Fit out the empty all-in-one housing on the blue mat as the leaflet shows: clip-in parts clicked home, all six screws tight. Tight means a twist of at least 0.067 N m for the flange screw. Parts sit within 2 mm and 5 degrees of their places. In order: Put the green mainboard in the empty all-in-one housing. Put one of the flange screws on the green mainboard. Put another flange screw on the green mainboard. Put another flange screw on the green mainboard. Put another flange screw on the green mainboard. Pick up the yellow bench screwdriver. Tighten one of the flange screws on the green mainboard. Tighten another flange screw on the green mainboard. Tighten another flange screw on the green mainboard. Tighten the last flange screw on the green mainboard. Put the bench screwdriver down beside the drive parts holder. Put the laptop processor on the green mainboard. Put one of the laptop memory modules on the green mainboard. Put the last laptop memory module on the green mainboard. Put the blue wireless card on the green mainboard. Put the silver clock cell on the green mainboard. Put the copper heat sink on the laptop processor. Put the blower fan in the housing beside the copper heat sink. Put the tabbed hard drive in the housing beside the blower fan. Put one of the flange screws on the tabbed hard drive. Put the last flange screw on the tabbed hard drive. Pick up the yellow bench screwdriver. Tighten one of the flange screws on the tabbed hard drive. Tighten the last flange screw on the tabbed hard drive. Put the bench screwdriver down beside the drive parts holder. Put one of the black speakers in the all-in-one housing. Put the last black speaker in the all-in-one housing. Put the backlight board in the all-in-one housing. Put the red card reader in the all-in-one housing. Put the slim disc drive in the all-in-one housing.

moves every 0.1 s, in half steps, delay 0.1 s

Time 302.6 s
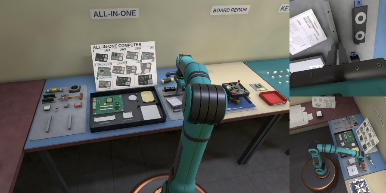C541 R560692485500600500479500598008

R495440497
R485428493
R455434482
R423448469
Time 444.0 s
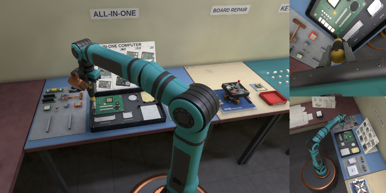C541 R434654438500600500588500452031

R508502487499646498500
R506502486499648499500
R504502483500648500500
R502502484500648500500
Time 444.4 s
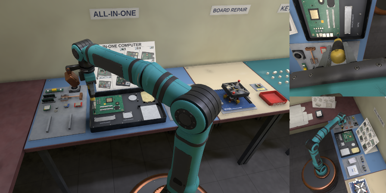C541 R435654437500600500529500404031

R501502484500648500500
R498502486500648500500
R495502487500648500500
R493502488500648500500
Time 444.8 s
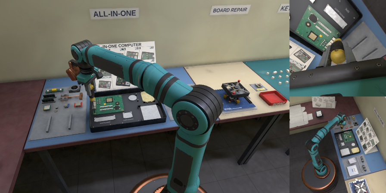C541 R435654435500600500452500412031

R492502491500648500500
R490502493500648500500
R489502495500648500500
R488502497500650500500
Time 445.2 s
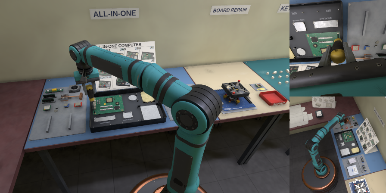C541 R433654434500600500404500473031

R489502502500652500500
R490502504500654500500
R491502506500654500500
R493502508500654500500
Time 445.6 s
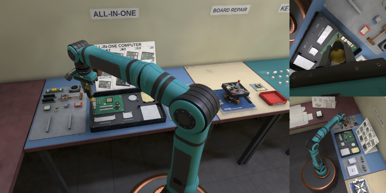C541 R431654434500600500414500551031

R496502511500656500500
R498502511500656500500
R502502513500656500500
R503502511500642500500
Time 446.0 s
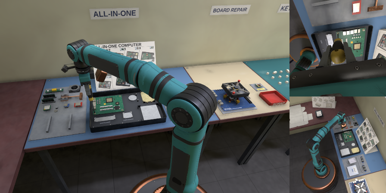C541 R430654436500600500480500598031

R503502506500600500500
hold
hold
hold
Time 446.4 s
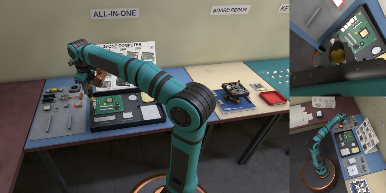C541 R430654437500600500532500595031

hold
R502502499500502500500
hold
R504498499500500500500
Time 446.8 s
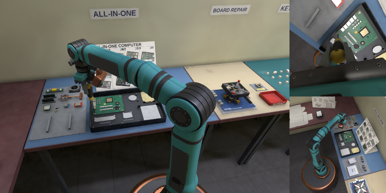C541 R430654438500600500533500594031

R503490497500496500500
R502484495500480500500
R501484491500440500500
R500488487500398500500
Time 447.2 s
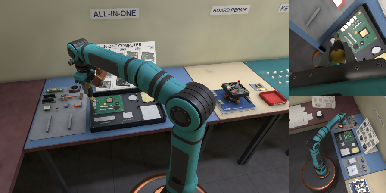C541 R430653437500600500528500596031

R501494485500368502500
R503496486500354502500
R507496487500350502500
R509496486502348501500
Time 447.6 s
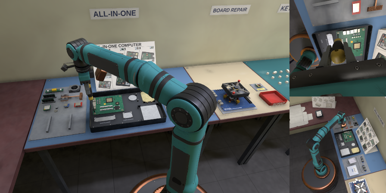C541 R430653436500600500461500592031

R511498488502348501500
R512498489502348501500
R514498492500348500500
R515496495500348500500
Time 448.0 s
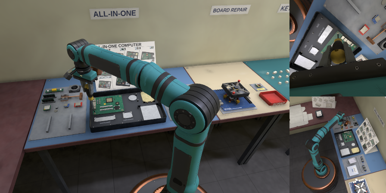C541 R432653434500600500406500533031

R516496498500350500500
R516496500500352500500
R516496503500354502500
R513496505499354502500
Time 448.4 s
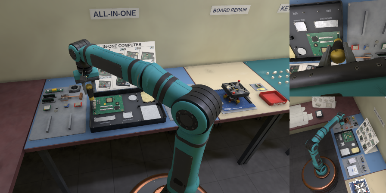C541 R434653434500600500411500454031

R512496508499354502500
R509498508500354500500
R507498510500354500500
R505496511500354500500
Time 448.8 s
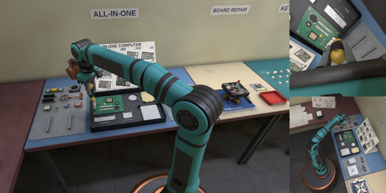C541 R435653435500600500470500405031

R502496512500352500500
R500496512500350500500
R498496512500348500500
R496496509500348500500
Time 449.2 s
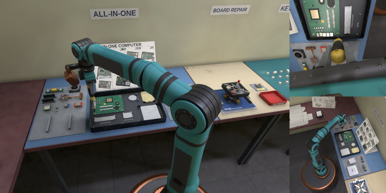C541 R435653437500600500548500412031

R493498507500350500500
R493504504500384500500
R497510502500432500500
R504512499500506500500
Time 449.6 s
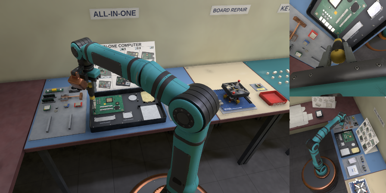C541 R434653439500600500595500468031

R508506493500572500500
R512502490500618500500
R511500489499638498500
R509500487499644498500
